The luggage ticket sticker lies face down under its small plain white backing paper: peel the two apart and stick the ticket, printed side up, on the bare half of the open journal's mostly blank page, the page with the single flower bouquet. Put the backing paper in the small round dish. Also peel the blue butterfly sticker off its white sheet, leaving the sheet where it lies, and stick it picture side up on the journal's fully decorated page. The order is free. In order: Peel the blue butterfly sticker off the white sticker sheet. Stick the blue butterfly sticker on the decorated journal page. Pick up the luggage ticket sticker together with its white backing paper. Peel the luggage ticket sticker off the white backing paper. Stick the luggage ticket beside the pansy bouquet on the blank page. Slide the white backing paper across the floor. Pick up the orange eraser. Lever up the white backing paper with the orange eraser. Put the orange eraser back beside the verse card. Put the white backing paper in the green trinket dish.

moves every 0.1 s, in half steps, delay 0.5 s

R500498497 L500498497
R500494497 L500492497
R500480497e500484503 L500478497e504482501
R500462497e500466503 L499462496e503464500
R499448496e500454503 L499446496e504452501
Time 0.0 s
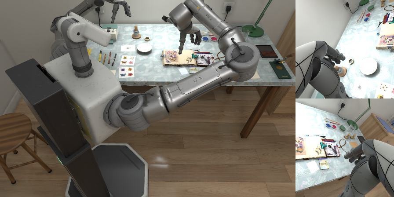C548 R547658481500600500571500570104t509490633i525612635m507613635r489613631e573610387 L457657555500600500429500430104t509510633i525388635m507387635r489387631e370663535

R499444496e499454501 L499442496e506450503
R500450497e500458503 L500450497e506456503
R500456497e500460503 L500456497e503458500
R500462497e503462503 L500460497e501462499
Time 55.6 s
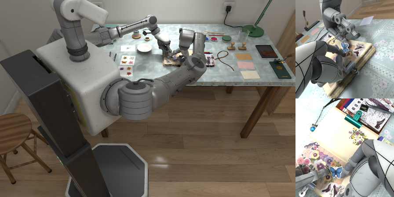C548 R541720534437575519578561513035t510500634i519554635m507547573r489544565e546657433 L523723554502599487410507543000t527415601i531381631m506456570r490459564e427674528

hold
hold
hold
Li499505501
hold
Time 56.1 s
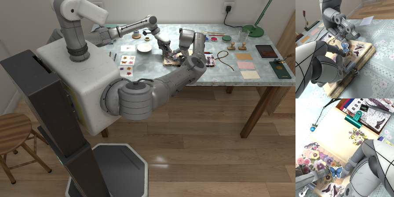C548 R541720534437575519578561513035t510500634i519554635m507547573r489544565e546657433 L523723554502599487410507543000t527415601i531381631m506456570r490459564e427674528

hold
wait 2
Li500505502
hold
Li500506502
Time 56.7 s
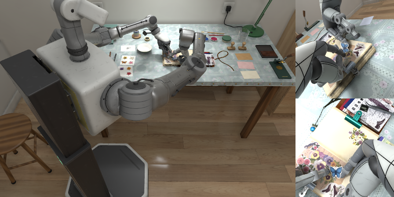C548 R541720534437575519578561513035t510500634i519554635m507547573r489544565e546657433 L523723554502599487410507543000t527415601i531382631m506456570r490459564e427674528

Li500505502
hold
hold
hold
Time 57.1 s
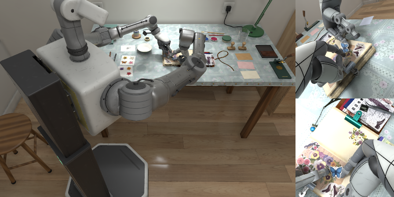C548 R541720534437575519578561513035t510500634i519554635m507547573r489544565e546657433 L523723554502599487410507543000t527415601i531381631m506456570r490459564e427674528

hold
Li499505502
hold
hold
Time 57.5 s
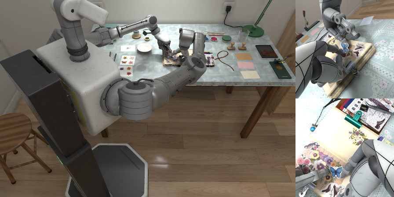C548 R541720534437575519578561513035t510500634i519554635m507547573r489544565e546657433 L523723554502599487410507543000t527415601i531382631m506456570r490459564e427674528

hold
hold
hold
hold
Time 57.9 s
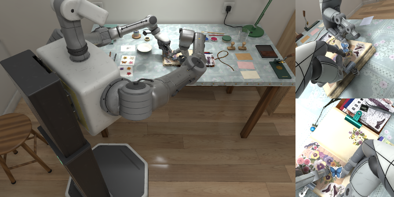C548 R541720534437575519578561513035t510500634i519554635m507547573r489544565e546657433 L523723554502599487410507543000t527415601i531382631m506456570r490459564e427674528

Li500505502
hold
hold
hold
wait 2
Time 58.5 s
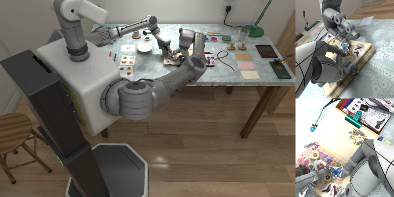C548 R541720534437575519578561513035t510500634i519554635m507547573r489544565e546657433 L523723554502599487410507543000t527415601i531381631m506456570r490459564e427674528

hold
Li500504502
hold
hold
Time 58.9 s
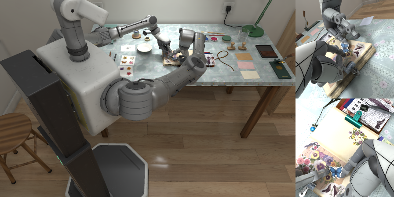C548 R541720534437575519578561513035t510500634i519554635m507547573r489544565e546657433 L523723554502599487410507543000t527415601i531382631m506456570r490459564e427674528

Li500503501
hold
hold
hold
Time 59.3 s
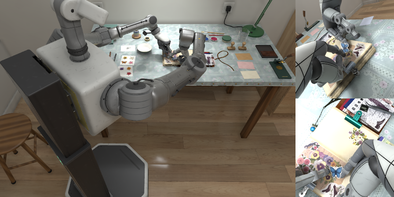C548 R541720534437575519578561513035t510500634i519554635m507547573r489544565e546657433 L523723554502599487410507543000t527415601i531381631m506456570r490459564e427674528

hold
Li500503501
hold
Li499503500
hold
Li499504501
hold
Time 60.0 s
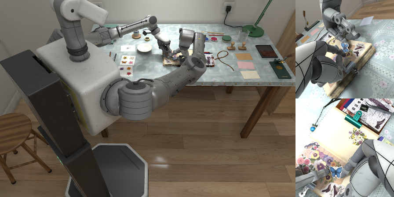C548 R541720534437575519578561513035t510500634i519554635m507547573r489544565e546657433 L523723554502599487410507543000t527415601i531381631m506456570r490459564e427674528

Li500505502
hold
hold
hold
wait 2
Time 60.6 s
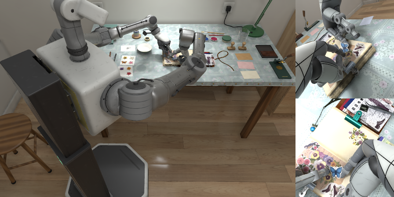C548 R541720534437575519578561513035t510500634i519554635m507547573r489544565e546657433 L523723554502599487410507543000t527415601i531381630m506456570r490459564e427674528

hold
hold
Li499505502
L496500496503498503500
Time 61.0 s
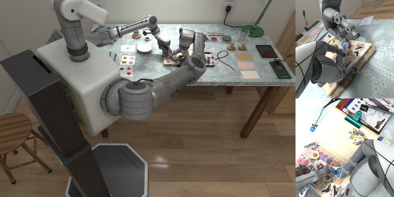C548 R541720534437575519578561513035t510500634i519554635m507547573r489544565e546657433 L523723554502599487410507543000t527415601i531381631m506456570r490459564e427674528

L494494494506496500500
L493490493509492497500i500505502
L490486493509490497500i500504502
L493482490507490496500
L500482489504492496500i500498500
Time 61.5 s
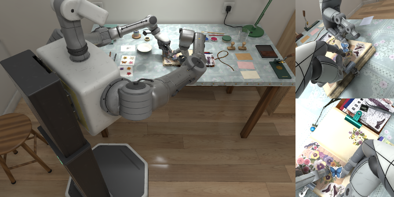C548 R541720534437575519578561513035t510500634i519554635m507547573r489544565e546657433 L523723554502599487410507543000t527415601i531381631m506456570r490459564e427674528

L507486487i500496498
L510490487501498499500
L510494487
L504500490
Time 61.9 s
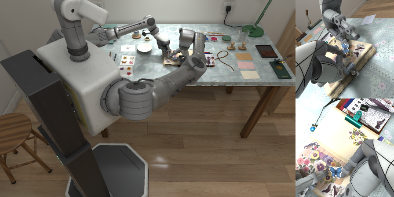C548 R541720534437575519578561513035t510500634i519554635m507547573r489544565e546657433 L522722554504600492408506538000t527415601i531385633m506456570r490459564e421676529

L502506493
L501508496
L501508496
L501508496
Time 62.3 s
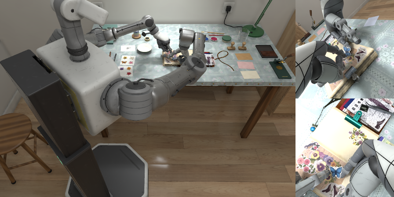C548 R541720534437575519578561513035t510500634i519554635m507547573r489544565e546657433 L523719552506600494407508535000t527415601i531383632m506456570r490459564e419677529

L501508496
hold
hold
hold
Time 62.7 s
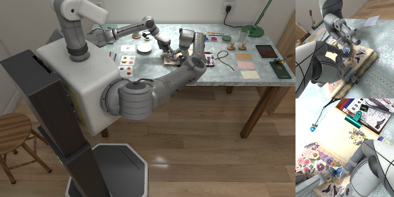C548 R541720534437576519578561513035t510500634i519554635m507547573r489544565e546657433 L524721551506600494406508535000t527415601i531382631m506456570r490459564e420678528

Li501500500
hold
hold
R500498494 L500504494
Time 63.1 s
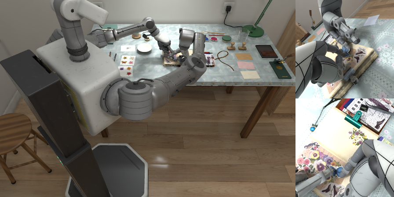C548 R541720534437576519578561513035t510500634i519555636m507547573r489544565e546657433 L524722551507600494407508535000t527415601i531382631m506456570r490459564e420678528

R503498492 L502506493
R504498490 L503506492i500500501
R507498490 L503508492i500500501
R507498490 L503508492
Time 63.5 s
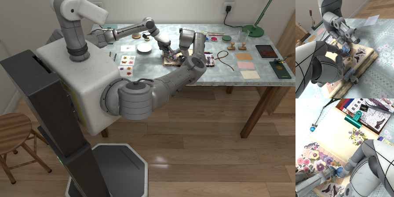C548 R541720534437575519578561513035t510500634i519555636m507547573r489544565e546657433 L525722551507600494407509535000t527415601i531382631m506456570r490459564e420678528

R507498490 L502510493i501500500
R506498489 Li501499500
R506498489 L500508494
R506498489 Li500501500
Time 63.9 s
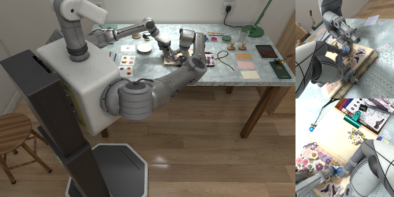C548 R541720533437575519578561513035t510500634i519555636m507547573r489544565e546657432 L525722551507600494407509534000t527415601i531381631m506456570r490459564e420679527

R506496489 L501504496
R507496490
R506498492 Li500503501
R502498493 Li499505502
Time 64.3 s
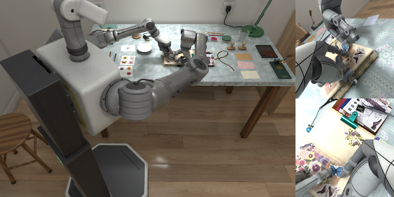C548 R543720532437575519578561513035t510500634i519555636m507547573r489544565e548657431 L525723550507600494407509534000t527415601i532378630m506456570r490459564e420679527

R500498494 Li499506502
Li499506502
R500498497 Li499507502
Li499507502
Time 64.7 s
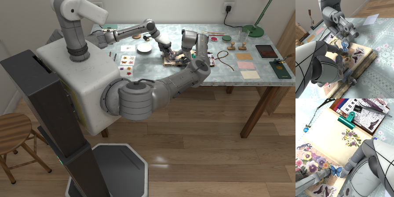C548 R544720530437576519578561513035t510500634i519555636m507547573r489544565e550657429 L525724550507600494407509535000t527415601i532378630m506456570r490459564e421680527

hold
L497496497i499507503
L496488499i499507503
R499496499 L494480500
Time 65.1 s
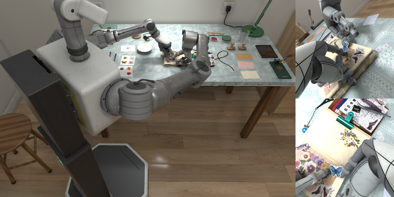C548 R545720529437575519578561513035t510500634i519555636m507547573r489544565e550658428 L526724550507600494407508535000t527415601i532379630m506456570r490459564e421679527

R496494501 L494476500
R491492503 L492474500i500498499
R489492505 L489478503i501495498
R489494508 L487480507
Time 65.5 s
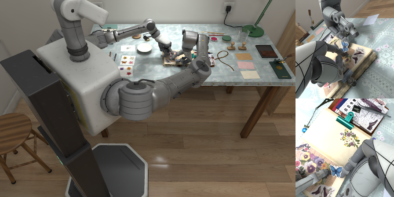C548 R545720530437575519578561513035t510500634i519555636m507547573r489544565e550658429 L526723549507600494407508535000t527415601i531381630m506456570r490459564e421679527

R486498511 L487482507
R486498511 L490486504
R484498512
R486498511
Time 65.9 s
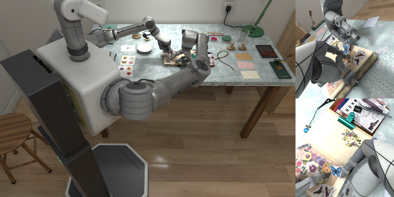C548 R544719531437575519578561513035t510500634i519555636m507547573r489544565e549657429 L524720550506600494407508535000t527415601i530386633m506456570r490459564e419678528

R487498510
R489500505
R493502501
R496502499
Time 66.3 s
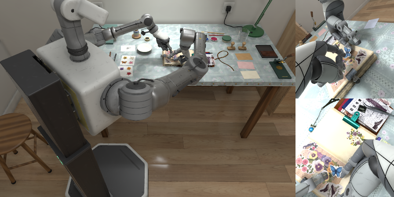C548 R541719533437575519578561513035t510500634i519555636m507547573r489544565e547656432 L522716552506600494407508535000t527415601i531382631m506456570r490459564e417676529

hold
hold
hold
L500498497
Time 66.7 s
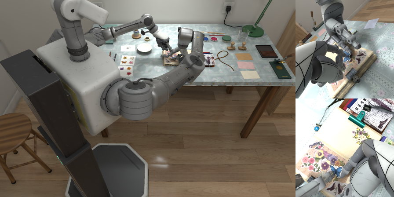C548 R539719536437575519578561513035t510500634i519555636m507547573r489544565e544655435 L522716552506600494406508535000t527415601i531382631m506456570r490459564e417676529

R500498497 L501504499
L503510497
L503514494
L503514494
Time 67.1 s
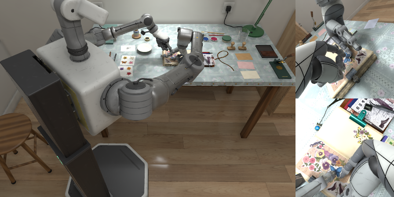C548 R538720536437575519578561513035t510500634i519555636m507547573r489544565e543656435 L522716552506600494406508535000t527415601i531382631m506456570r490459564e417676529

L503512494e510500499
L501510496
L500508497
L500510497
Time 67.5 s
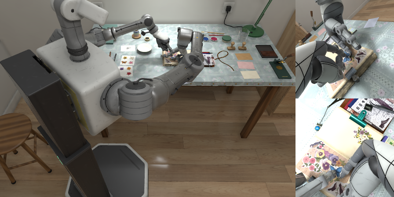C548 R538720536437575519578561513035t510500634i519555635m507547573r489544565e543656435 L522718552506600494406508535000t527415601i531382631m506456570r490459564e418677529

L501512496
R499498496 L501514496i499501501
R500498494 L500516494
R500498494 L502518493
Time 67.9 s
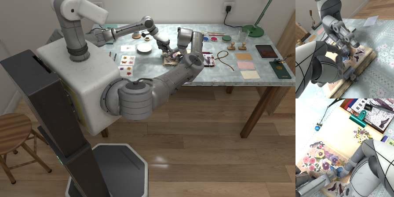C548 R538720536437576519578561513035t510500634i519555636m507547573r489544565e543656435 L523720551506600494407508535000t527415601i532381631m506456570r490459564e418677529

R502498493i500499500 L503518494503500506500
R502498493 L503514494
hold
R500498494t500501500
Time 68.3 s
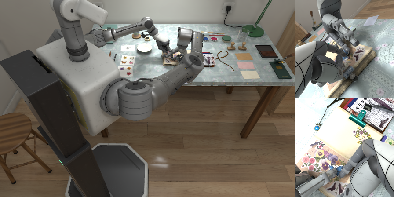C548 R539720536437576519578561513035t510500634i519556636m507547573r489544565e543656435 L523721552508599493407510534000t527415601i532380631m506456570r490459564e418678528

hold
Li500503501
Rt500501500
hold
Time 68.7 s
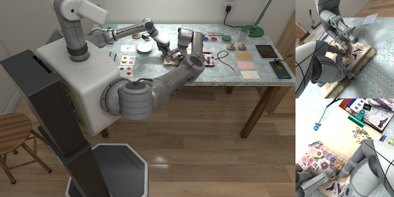C548 R539720535437575519578561513035t510500634i519554635m507547573r489544565e544656434 L523724551507600493407509535000t527415601i531380631m506456570r490459564e418679528

Li500504501
Rt500501500 L500500497
L500494497
L499490499
Rt500501500 L496484499i501504502
L492476500
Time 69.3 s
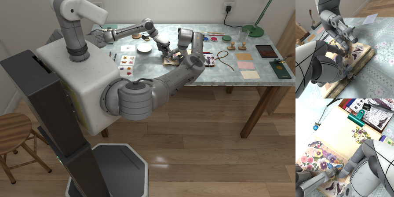C548 R539720535437575519578561513033t511501634i519554635m507547573r489544565e544656434 L523724551507600493407509534000t527415601i531380631m506456570r490459564e418679528

L486470503i501500500
Rt500501500 L482468504i500498499
L482472504i499497499
L489482500
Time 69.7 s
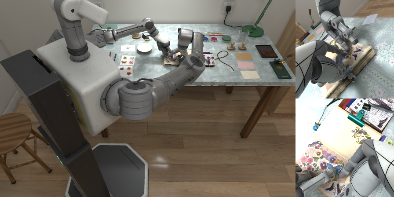C548 R539720535437575519578561513032t511502634i519554635m507547573r489544565e544656434 L523723551506600494406508534000t527415601i531382631m506456570r490459564e419678528

L496492499
Rt500501500 L500496497
hold
R500496494t501505500i499510501m500500507r500499506 L499494496
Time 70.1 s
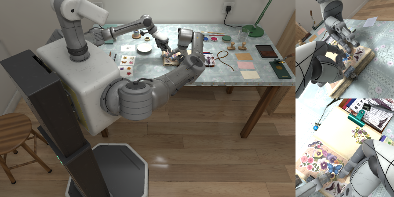C548 R539720535437576519578561513031t511503634i519554635m507547573r489544565e544656434 L520717552506600495406507535000t527415601i532383631m506456570r490459564e416676529

R500492492t501508500i497518500 L492482497
R502486484t502511500 L485466495
R503480477t502511500 L476452495
R505470473t502511500 L472444491
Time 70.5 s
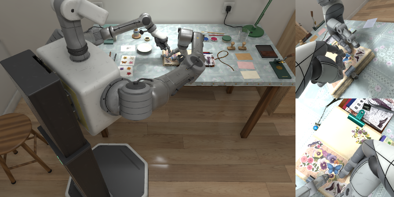C548 R539720535437575519578561513031t511504634i519554635m507547573r489544565e544656434 L519716552506600494406507535000t527415601i531381631m506456570r490459564e415676530

R506456469t502511500e526496478 L471444490493498501500
R509446463500500503500t502511500 L473450487484496501500
R512448452501506510500t501505500 L478464485475492499500
R517454440505512520500t501504500 L482476481466490499500
